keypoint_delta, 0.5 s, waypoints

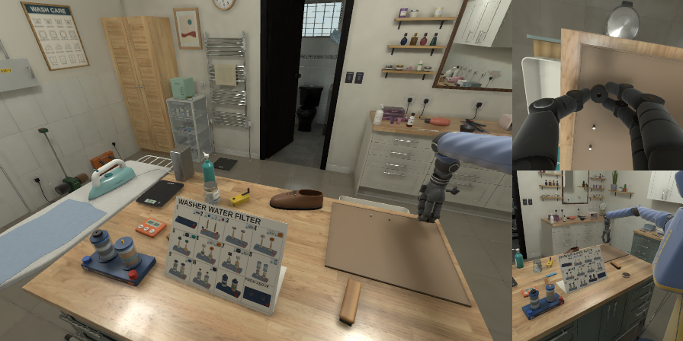R 740 708 792, 1 100 1, -25 1 -97, 19, tips 0 -22 176, 15 21 178, -15 19 178. Base. Camera 780, 0 51 86, 100 1 0

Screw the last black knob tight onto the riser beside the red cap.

R363448476487500485508499511t500510497i500492497m500491497 B500499500
